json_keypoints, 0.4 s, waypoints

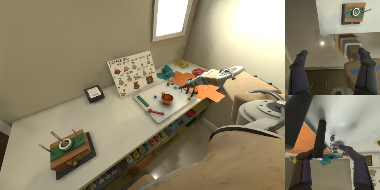R 456 -745 45, 61 -16 -78, 26 97 0, 30, tips 0 -23 146, 0 23 147. L 317 297 438, 0 0 -100, 0 -100 0, 126, tips 0 75 146, 0 -74 147. Base. Head -36 42. Camera 87 -51 593, 60 -43 -67, -58 -81 0
{"right": {"points": [382.5, -726.2, 138.3, 449.4, -769.4, 45.1, 462.1, -721.3, 45.3], "thumb": [0.0, -23.4, 146.1], "index": [0.0, 23.0, 146.8]}, "left": {"points": [317.4, 297.1, 557.8, 317.1, 224.2, 437.7, 317.1, 370.3, 437.9], "thumb": [0.0, 74.6, 146.0], "index": [0.0, -74.0, 146.6]}, "base": [0.0, 0.0, 0.000], "head": [-0.623, 0.729]}

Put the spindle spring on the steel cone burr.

{"right": {"points": [382.7, -726.4, 138.6, 451.0, -764.1, 45.5, 460.8, -727.1, 45.6], "thumb": [0.0, -18.4, 146.1], "index": [0.0, 16.3, 146.8]}, "left": {"points": [317.5, 297.0, 557.7, 317.2, 224.3, 437.6, 317.2, 370.4, 437.9]}}
